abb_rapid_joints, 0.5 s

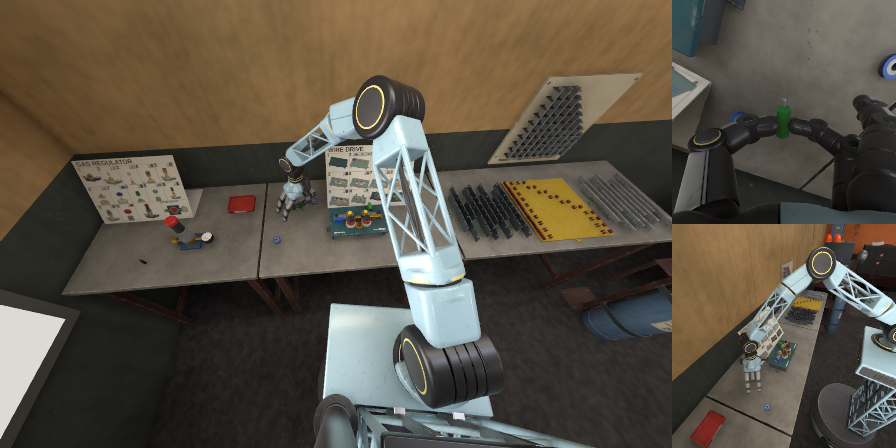R joints -15 57 30 88 -37 44 -66, 679 424 926, 0 1 -100, -59 81 0, 10, tips 0 -18 158, 30 98 175, 0 15 160, -30 104 172. Torso joints 629. Base. Camera 11 209 1768, 56 4 -83, 7 -100 0
MoveAbsJ [-14.8,57.3,29.8,88.1,-36.6,44.2,-66.1], vmax, fine, tool0;
g_MoveTo 9.7;
Set_thumb [0.0,-18.2,158.0];
Set_index [30.3,97.6,174.5];
Set_middle [0.0,14.7,160.2];
Set_ring [-30.3,104.2,172.1];
Set_torso [628.8];
Set_base [0.0,0.0,0.0];

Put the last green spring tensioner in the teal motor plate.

MoveAbsJ [-5.1,48.7,26.6,100.9,-32.5,38.2,-55.2], vmax, fine, tool0;
g_MoveTo 0.0;
Set_thumb [0.0,-10.9,154.2];
Set_index [30.3,95.7,175.6];
Set_middle [0.0,3.3,154.4];
Set_ring [-30.3,99.9,174.7];
Set_torso [629.8];
